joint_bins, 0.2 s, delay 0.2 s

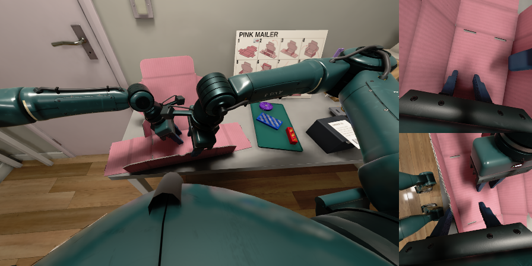R joints 94 33 -92 129 -101 77 5, 353 -38 78, 21 21 -95, 98 2 22, 61. L joints 92 29 -104 102 97 -54 -18, 437 5 18, 2 -40 -92, -100 -3 0, 36. Torso joints 294. Base. Head -10 49. Camera 103 -14 419, 64 -12 -76, -18 -98 0

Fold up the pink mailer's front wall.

118 136 123 131 96 114 130 140 128 128 128 128 128 128 128 83 128 128 128 128 128 128
